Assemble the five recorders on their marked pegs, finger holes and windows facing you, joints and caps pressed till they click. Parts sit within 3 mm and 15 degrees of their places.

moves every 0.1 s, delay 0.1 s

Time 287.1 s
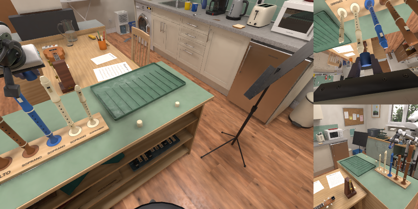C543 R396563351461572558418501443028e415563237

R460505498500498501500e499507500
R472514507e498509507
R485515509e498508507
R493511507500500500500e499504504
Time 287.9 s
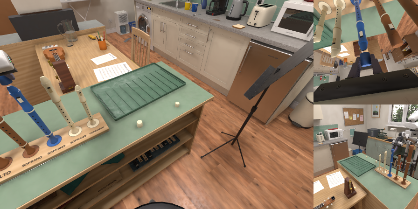C543 R380568352459571557419501441028e414567239

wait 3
R500503500
R500505499
R500506499
R500506500
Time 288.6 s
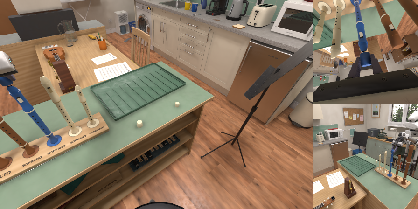C543 R380569352459571557419501441028e414568238

R500506501
R500506501
R499506502
R499505502
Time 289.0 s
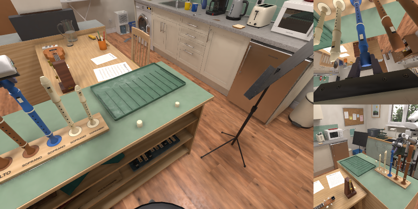C543 R380572352459571557419501441028e414570238

R499503501
hold
hold
hold
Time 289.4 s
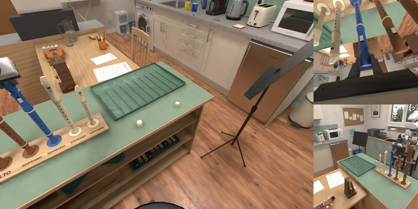C543 R379573352459571557419501441028e414570238

R500504500
R500507500
R500509500
R500509500
R500510501499500499500
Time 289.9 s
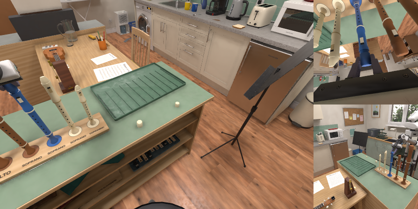C543 R379576352459571557419501441028e414572238

R499509501
R499510501
R499511502498500499500e500499501
R499511502
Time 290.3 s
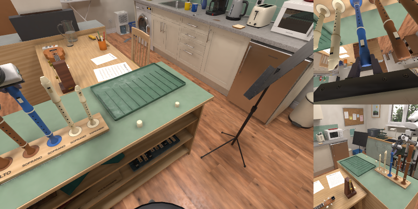C543 R379577353459571557419501441028e413573238

hold
hold
R500506500499500499500
R501502499499500499515
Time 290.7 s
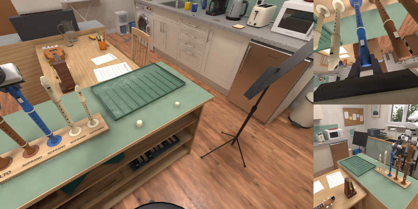C543 R379577353459571557419501441028e413572238

R500501499
hold
hold
hold
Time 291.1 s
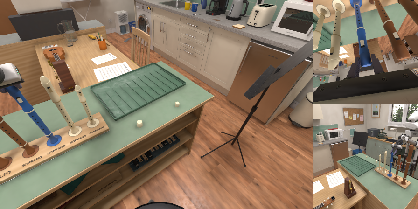C543 R379577352460572557419501441043e414572237

R501499500500500500500
hold
R500500500
hold
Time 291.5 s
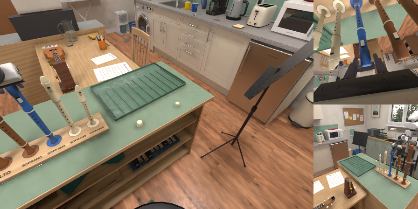C543 R379577352460572557419501441043e414572237

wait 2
R504493495
R509487490500500500497
R518483485
R527484485e503489486
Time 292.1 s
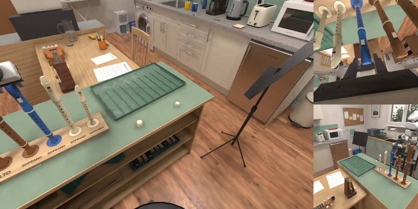C543 R382574350460572557419501441043e414571235

R538496492
R546511502
R547522510e498506506
R544528514e498504512
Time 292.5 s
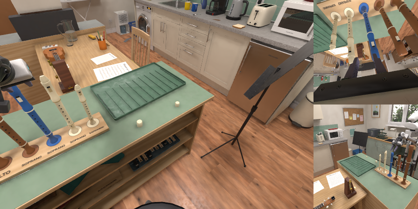C543 R399573348459572557419501441040e414569233

R542530515e498505517
R542532517e498507521
R541532517
R540531517
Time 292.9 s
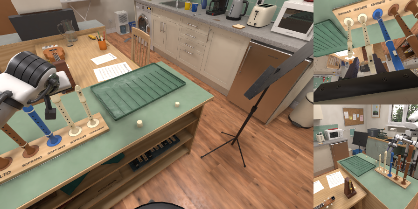C543 R419588356459572556419501441040e413572241

R541530517
R541531517e500506530
R541532517500500500500
R540532517
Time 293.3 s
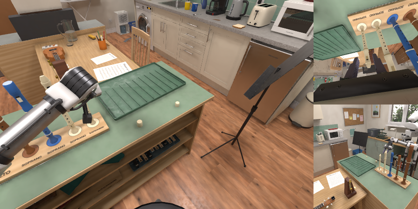C543 R434600362459572556419501441040e413576255

R541532517
R541531517e508510539
R541531516e510509539
R540531516e513512540
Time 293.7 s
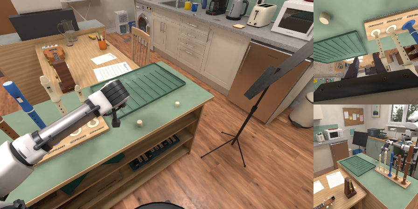C543 R452614370459572556419501441040e417582272

R539533517e515517539
R538534517e518516539
R537536515
R534538513
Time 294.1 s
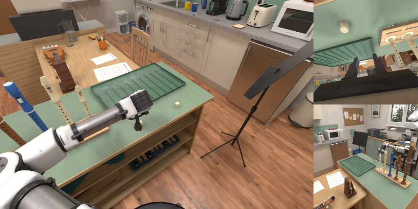C543 R468628377459572556419500441040e424588288

R524535510
R514531505e510514511
R506522502
R502513500
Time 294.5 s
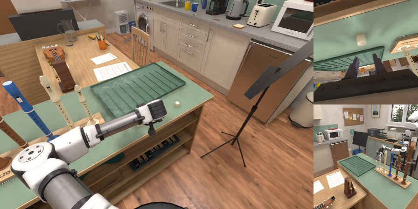C543 R477643381459572556419500441040e429595295

R500507500
hold
hold
R500500500
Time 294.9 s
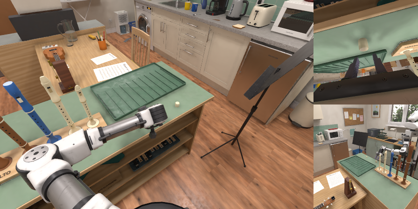C543 R478645381459572556419500441040e429596294

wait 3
R500505500
R500510500
R500515501
R500518501
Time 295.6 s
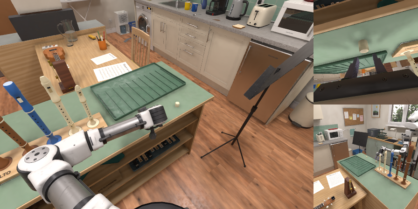C543 R478648381459572556419500441040e429598294

R500519500e502506500
R500517500
R500512500
R500508500
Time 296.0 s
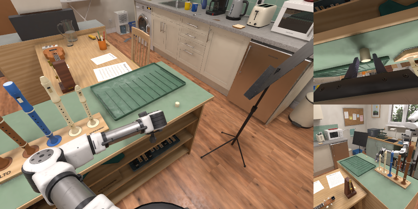C543 R478656381459572556419500441040e430601294

hold
hold
R500500500500500500460
hold
hold
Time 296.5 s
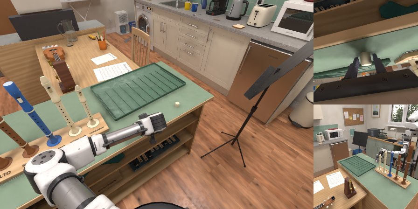C543 R478657381459572556419500441040e430602294

hold
hold
hold
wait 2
R500491500
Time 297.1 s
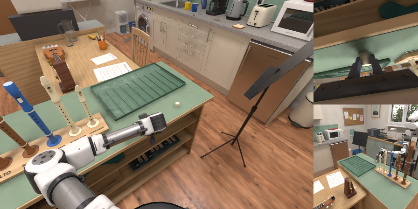C543 R478657381459572556419500441028e430602294

R500481499
R498471499e495484500
R494463498e493479498
R488457497e489477492
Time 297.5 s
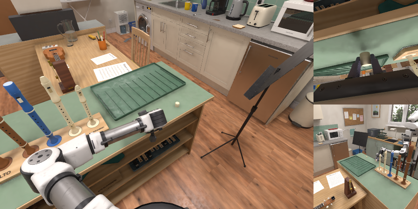C543 R477648381459572556419500441028e428596294

R481454494e487477486
R475454493e485477480
R472456492e485477477
R470459491e485478474
